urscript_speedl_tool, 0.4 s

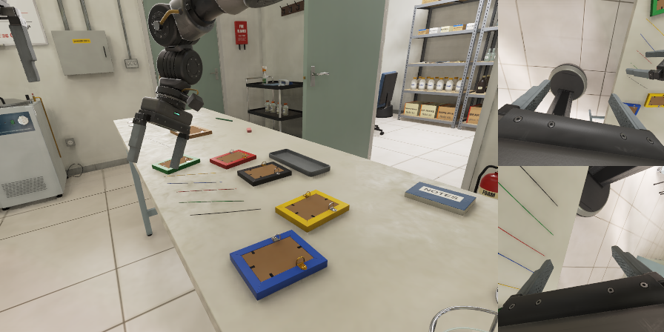R -212 186 532, -30 88 -36, -39 -46 -79, 110. L -378 -2 390, 0 100 0, 93 0 36, 110. Camera 293, -2 37 93, 100 6 0

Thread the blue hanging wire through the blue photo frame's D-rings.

speedl(in_tool([-0.056, -0.106, -0.099, 0.63, 0.26, -0.58]), a=5) # right
rq_move(0) # right
speedl(in_tool([0.000, 0.000, 0.000, 0.00, 0.00, 0.00]), a=5) # left
rq_move(0) # left
